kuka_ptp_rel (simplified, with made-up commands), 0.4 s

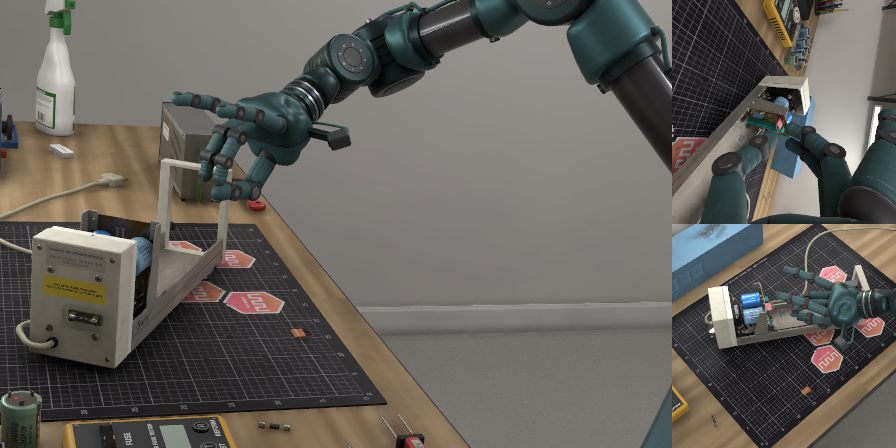R joints 99 41 87 -71 22 -41, 218 -633 180, 87 -15 -48, 47 -9 88, 8, tips 0 -17 144, 35 102 129, 12 9 146, -12 9 146, -35 102 129. Camera 1244 1 521, -86 -40 -30, -45 89 11

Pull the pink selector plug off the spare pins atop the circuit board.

PTP_REL {A1 1.38, A2 5.68, A3 2.09, A4 -4.28, A5 -12.26, A6 10.84}
GRIP(0.0)
SET_thumb({thumb_x 0.0, thumb_y 3.2, thumb_z 0.5})
SET_index({index_x 0.0, index_y 0.1, index_z 0.6})
SET_middle({middle_x 0.0, middle_y 2.3, middle_z 0.9})
SET_ring({ring_x 0.0, ring_y 2.3, ring_z 0.9})
SET_little({little_x 0.0, little_y 0.1, little_z 0.6})
